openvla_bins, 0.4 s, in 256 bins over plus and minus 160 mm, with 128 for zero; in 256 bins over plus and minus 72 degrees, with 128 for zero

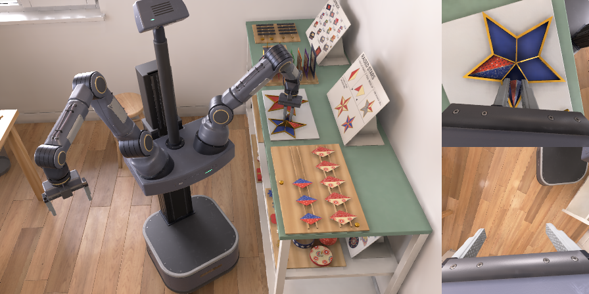R -502 192 1374, 3 73 68, 86 -37 36, 110. L 340 -150 2080, -5 86 50, -95 -20 25, 20. Base. Camera 1355, -3 -73 -68

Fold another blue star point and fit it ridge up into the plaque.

128 128 128 128 128 128 255 128 128 128 128 128 128 90 128 128 128
